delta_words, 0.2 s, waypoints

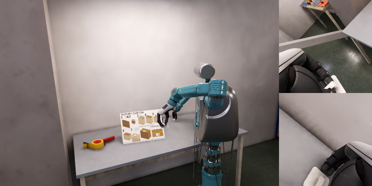R 407 821 2245, 1 100 -4, -24 4 97, 44, tips 15 18 124, 21 76 125, 4 77 125. L 139 471 1188, 4 100 1, 96 -4 28, 7, tips 15 -35 124, 21 -58 125, 4 -57 125. Base. Camera 1607, -1 21 98, 100 5 0

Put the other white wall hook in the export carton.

R down 7 tipaway 0 open 1t500500500i500500500m500500500 L right 0 close 7t500491497i500506498m500504499 B500500500
